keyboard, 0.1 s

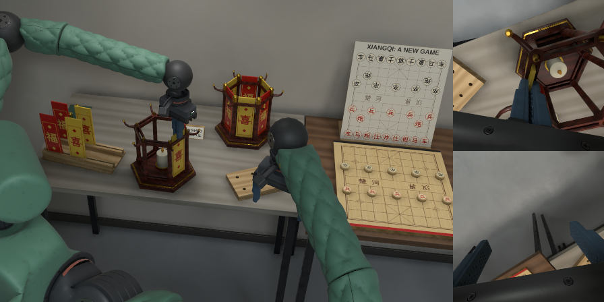R 168 956 982, 0 100 -1, -86 1 51, 110. L -103 1060 1393, 0 100 0, -79 0 61, 3. Base. Camera 1256, 3 63 78, 100 -4 0

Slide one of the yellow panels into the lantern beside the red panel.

L> a1 z19
